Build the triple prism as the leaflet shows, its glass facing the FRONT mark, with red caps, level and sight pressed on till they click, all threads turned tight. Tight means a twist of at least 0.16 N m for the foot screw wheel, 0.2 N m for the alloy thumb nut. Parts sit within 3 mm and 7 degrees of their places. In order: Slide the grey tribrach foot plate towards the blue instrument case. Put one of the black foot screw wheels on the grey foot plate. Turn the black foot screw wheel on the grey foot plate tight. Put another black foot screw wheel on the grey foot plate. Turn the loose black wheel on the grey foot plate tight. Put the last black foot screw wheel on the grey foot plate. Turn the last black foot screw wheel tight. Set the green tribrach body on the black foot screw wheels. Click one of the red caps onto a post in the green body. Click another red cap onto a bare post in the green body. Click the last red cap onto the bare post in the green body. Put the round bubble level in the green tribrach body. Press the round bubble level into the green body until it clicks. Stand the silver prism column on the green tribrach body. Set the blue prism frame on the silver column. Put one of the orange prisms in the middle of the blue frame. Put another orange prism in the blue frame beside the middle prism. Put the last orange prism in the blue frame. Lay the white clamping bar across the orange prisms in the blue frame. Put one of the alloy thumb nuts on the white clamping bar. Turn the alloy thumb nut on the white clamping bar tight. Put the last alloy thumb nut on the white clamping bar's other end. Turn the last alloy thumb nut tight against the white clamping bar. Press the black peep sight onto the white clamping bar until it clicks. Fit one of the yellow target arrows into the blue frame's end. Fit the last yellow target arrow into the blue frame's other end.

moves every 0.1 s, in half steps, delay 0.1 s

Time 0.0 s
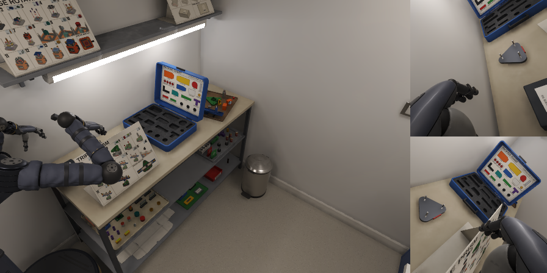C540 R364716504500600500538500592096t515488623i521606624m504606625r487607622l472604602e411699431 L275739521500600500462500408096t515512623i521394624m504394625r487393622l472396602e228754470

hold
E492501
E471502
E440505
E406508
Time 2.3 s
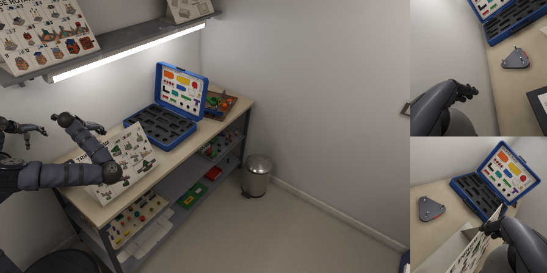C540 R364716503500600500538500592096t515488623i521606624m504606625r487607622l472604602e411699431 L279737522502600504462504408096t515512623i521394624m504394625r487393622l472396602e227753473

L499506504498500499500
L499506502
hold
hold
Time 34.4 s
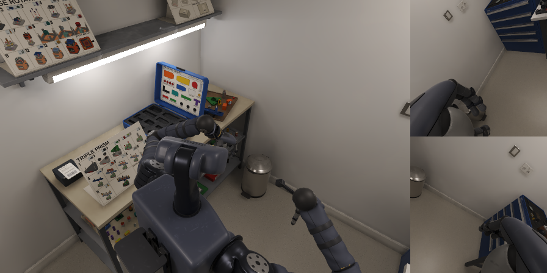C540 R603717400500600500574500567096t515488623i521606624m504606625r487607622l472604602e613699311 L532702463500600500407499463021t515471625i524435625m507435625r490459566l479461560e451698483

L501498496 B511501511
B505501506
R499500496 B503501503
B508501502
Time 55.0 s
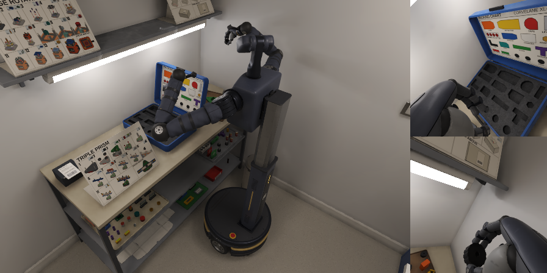C540 R548660709470591529478464591032t515525624i524571625m506572625r490543556l478542551e630675684 L463701581500600500551500414021t515471625i524435625m507435625r490459566l479461560e454698497

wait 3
B500500501
B500500506
B500500513
B500500522
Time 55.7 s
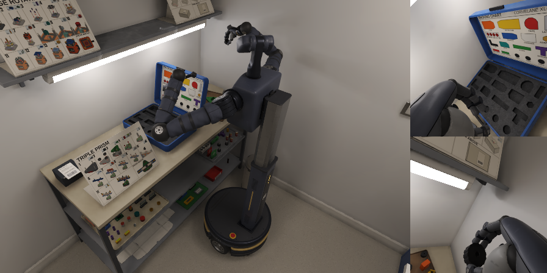C540 R547660709470591529478464590032t515525624i524571625m506572625r490543556l478542551e630675684 L463701581500600499552500414021t515471625i524435625m507435625r490459566l479461560e454698497

R496500498 B500500529
B500500537
L498500498 B500500544
B500500550
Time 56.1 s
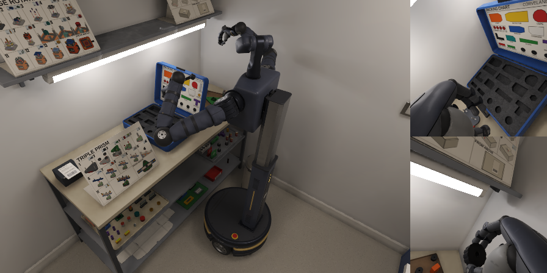C540 R531660705468591526469464588032t515525624i524571625m506572625r490543556l478542551e614675689 L460701569500600499560500420021t515471625i524435625m507435625r490459566l479461560e462698483

R499498498 L501500496 B500500556
R499498498502500501500 B500500562
B500500567
Rt501523493i498488497m501489497 B500500571
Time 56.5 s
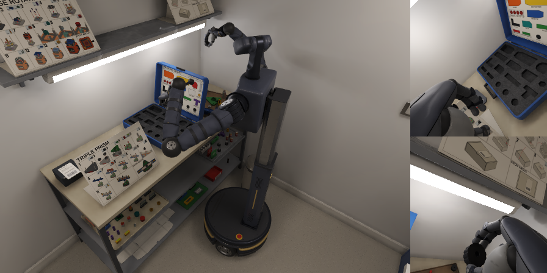C540 R506660694463591521454463581032t515525624i524571625m506572625r490543556l478542551e588675693 L459701548500600500573499431021t515471625i524435625m507435625r490459566l479461560e476698462

B500500576
B500500579
B500500582
B500500583
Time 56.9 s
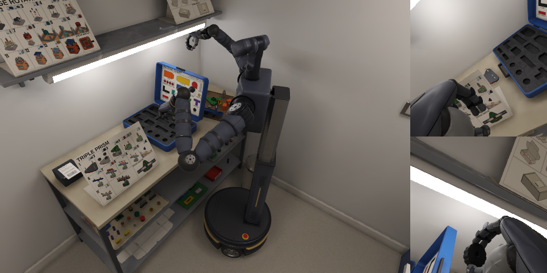C540 R479660677460591513439463570032t514525624i524571625m507572625r490543556l478542551e564675693 L462702525500600500585500447021t515471625i524435625m507435625r490459566l479461560e493698446

L501500498 B500500585
B500500585
R501500499t503523494 B500500585
B500500584
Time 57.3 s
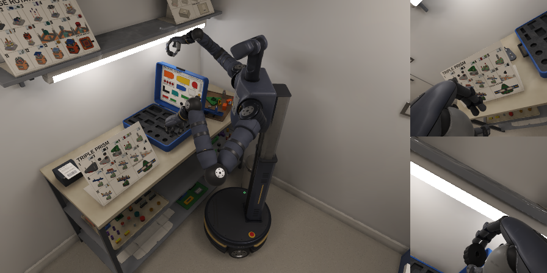C540 R448660644458591501422463551032t514525624i524571625m507572625r490543556l478542551e521675681 L475702493500600500596499473021t515471625i524435625m507435625r490459566l479461560e531698424

B500500582
Rt503522494m499489497 B500500579
B500500576
Rt503520494i498489497m499490497 B500500572
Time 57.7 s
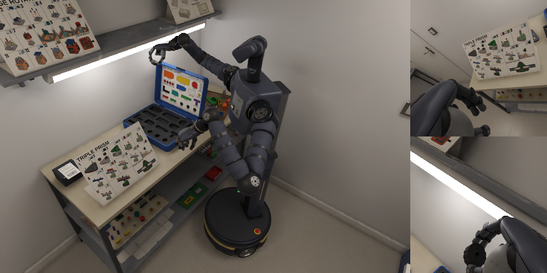C540 R432660614458591493413463533032t515525624i524571625m507572625r490543556l478542551e498675668 L490702472500600500600500494021t515471625i524435625m507435625r490459566l479461560e555698418

Rm500491497 B500500567
R501498502i499490497 B500500562
Rt502521494i499489497m500490497 B500500557
Rt502523493i499488497 B500500550
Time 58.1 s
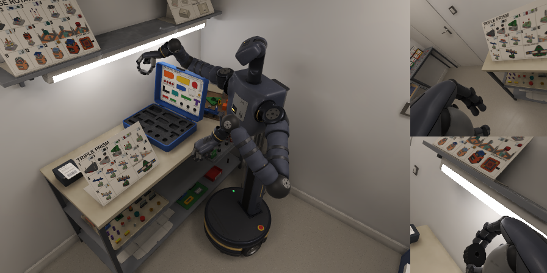C540 R422660579461591483408463513032t516524624i523571625m506572625r490543556l478542551e473675645 L510702454500600500599500517021t515471625i524435625m507435625r490459566l479461560e588698416

Rt502524492m500489496 B500500543
R500500502 L498498502 B500500536
R501500504 B500500529
B500500522
